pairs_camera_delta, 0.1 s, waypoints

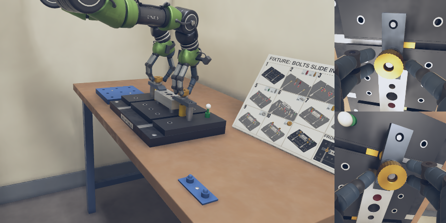R 59 -74 1038, -15 97 21, -62 8 -78, 41, tips 0 -29 145, 12 29 147, -12 29 147. L -35 -137 1203, -19 95 26, 90 6 43, 40, tips 0 29 145, 12 -28 146, -12 -29 147. Base. Camera 413, 5 -94 -33

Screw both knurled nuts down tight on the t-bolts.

R: position x=-2 y=+0 z=-1 rotation rx=+1.5 ry=-32.4 rz=-11.2 grip=+1 thumb thumb_x=+0 thumb_y=+0 thumb_z=+0 index index_x=+0 index_y=+1 index_z=+0 middle middle_x=+0 middle_y=+1 middle_z=+0 | L: position x=-2 y=-1 z=+1 rotation rx=+2.1 ry=-32.3 rz=-11.2 grip=+3 thumb thumb_x=+0 thumb_y=+1 thumb_z=+1 index index_x=+0 index_y=-2 index_z=+0 middle middle_x=+0 middle_y=-1 middle_z=+0 | base forward=+0 left=+0 turn_left=+0.0
